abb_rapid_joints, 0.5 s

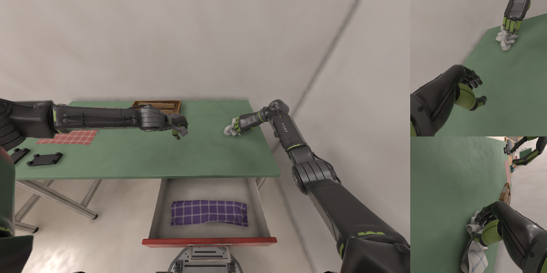R joints 56 19 -21 50 -116 79 74, 663 -208 907, 50 0 -87, -15 99 -8, 26, tips 15 27 124, 21 67 125, 4 67 125, -12 68 122, -28 70 109. L joints 104 40 -116 107 49 -44 65, 553 108 988, 17 0 -98, -89 42 -16, 30, tips 15 -24 124, 21 -70 126, 4 -69 125, -13 -70 122, -28 -72 109. Torso joints 449. Base. Head 0 45. Camera 106 0 1420, 70 0 -71, 0 -100 0
T_ROB_R: MoveAbsJ [55.7,18.8,-20.8,50.4,-115.8,79.3,73.7], vmax, fine, tool0;
T_ROB_R: g_MoveTo 25.6;
T_ROB_R: Set_thumb [15.0,26.7,124.2];
T_ROB_R: Set_index [21.3,67.1,125.5];
T_ROB_R: Set_middle [4.1,67.4,125.2];
T_ROB_R: Set_ring [-12.3,68.1,121.6];
T_ROB_R: Set_little [-27.7,70.0,109.3];
T_ROB_L: MoveAbsJ [103.9,39.6,-115.6,107.4,49.3,-44.4,64.6], vmax, fine, tool0;
T_ROB_L: g_MoveTo 30.3;
T_ROB_L: Set_thumb [15.1,-24.2,124.3];
T_ROB_L: Set_index [21.2,-69.6,125.7];
T_ROB_L: Set_middle [4.1,-69.2,125.0];
T_ROB_L: Set_ring [-12.7,-69.7,121.8];
T_ROB_L: Set_little [-27.8,-72.1,109.5];
Set_torso [448.8];
Set_base [0.0,0.0,0.0];
Set_head [-0.1,45.0];

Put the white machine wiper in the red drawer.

T_ROB_R: MoveAbsJ [56.0,17.5,-21.2,44.5,-115.5,76.2,69.4], vmax, fine, tool0;
T_ROB_R: g_MoveTo 25.4;
T_ROB_R: Set_thumb [15.1,26.4,124.3];
T_ROB_R: Set_index [21.3,66.3,125.0];
T_ROB_R: Set_ring [-12.3,68.0,121.6];
T_ROB_R: Set_little [-27.6,69.8,109.3];
T_ROB_L: g_MoveTo 29.9;
T_ROB_L: Set_thumb [15.0,-24.3,124.3];
T_ROB_L: Set_index [21.2,-69.7,125.7];
T_ROB_L: Set_middle [4.0,-70.1,125.0];
T_ROB_L: Set_ring [-12.9,-70.2,121.2];
T_ROB_L: Set_little [-27.3,-71.9,109.7];
Set_base [-0.1,0.0,0.0];
